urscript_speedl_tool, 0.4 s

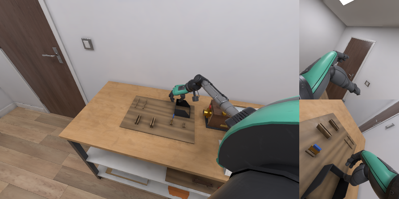R 179 557 625, 6 96 26, -97 0 24, 25, tips 15 27 124, 24 67 126, 6 67 125, -10 40 66, -22 39 59. L -586 -16 16, 27 15 95, 85 44 -31, 96, tips 15 12 123, 21 -106 124, 4 -106 125, -13 -107 122, -28 -104 102. Base. Head -30 41. Camera 665, 0 66 75, 100 0 0

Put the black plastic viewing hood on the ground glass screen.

speedl(in_tool([0.015, 0.000, 0.081, 0.01, 0.00, 0.02]), a=5) # right
rq_move(189) # right
set_thumb([0.000, 0.000, 0.000]) # right
set_index([0.000, 0.000, 0.000]) # right
set_middle([0.000, 0.000, 0.000]) # right
set_ring([0.000, 0.000, 0.000]) # right
set_little([0.000, 0.000, 0.000]) # right
speedl(in_tool([0.000, 0.000, 0.000, 0.00, 0.00, 0.00]), a=5) # left
rq_move(0) # left
set_thumb([0.000, 0.000, 0.000]) # left
set_index([0.000, 0.000, 0.000]) # left
set_middle([0.000, 0.000, 0.000]) # left
set_ring([0.000, 0.000, 0.000]) # left
set_little([0.000, 0.000, 0.000]) # left
set_base([0.000, 0.000, 0.000])
set_head([0.00, 0.00])
